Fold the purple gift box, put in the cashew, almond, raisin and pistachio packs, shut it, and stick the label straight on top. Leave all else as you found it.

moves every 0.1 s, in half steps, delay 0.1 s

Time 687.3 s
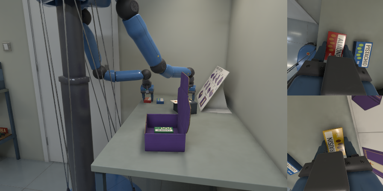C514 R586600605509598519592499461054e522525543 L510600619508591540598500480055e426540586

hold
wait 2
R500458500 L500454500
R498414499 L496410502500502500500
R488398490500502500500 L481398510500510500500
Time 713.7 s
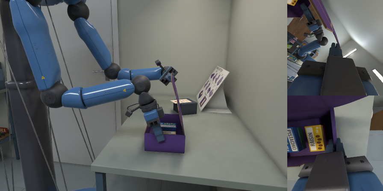C514 R517589429535594497493499400013e417542428 L531536482495499400559419498002e455533537

L487532494501502436500
L491534492501500436500
L495536491499500438500
R500502503 L498534490499502438500
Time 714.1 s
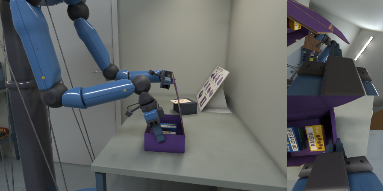C514 R517589430534594497493499400013e417542428 L528542482495499400514401500001e453534537

L503526497499500435500
L506526502498500436500
L507526504498500436500
L512522502496500435500
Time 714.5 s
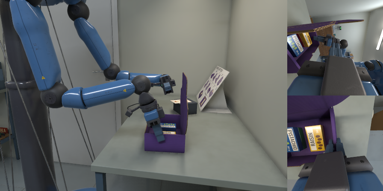C514 R517589430534594498494500400013e417542428 L529548481494500400466406502001e454533536

L514522499496500435500
L517520498497500438500
L517518498498500442500
L517514498499500448500
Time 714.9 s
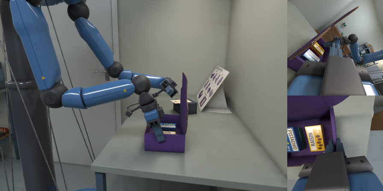C514 R517589430534594498494500400013e417542428 L532553481494500400427432505001e459531537

L516510500497500453500
L513506500498500465500
L507504501501500480500
L497498500501500506500
